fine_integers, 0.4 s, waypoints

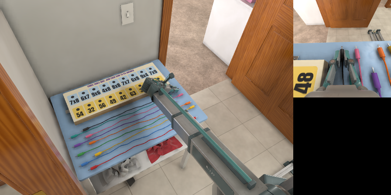R 367 -685 18, -62 -54 -57, -66 75 0, 12. Base. Camera 378 222 1030, 11 -62 -78, -98 -20 2
36674,-68461,1843,7729,-20673,4037,1154,0,0,0

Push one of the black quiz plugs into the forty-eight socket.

37611,-69301,8376,10265,-24303,2723,0,3,2,0
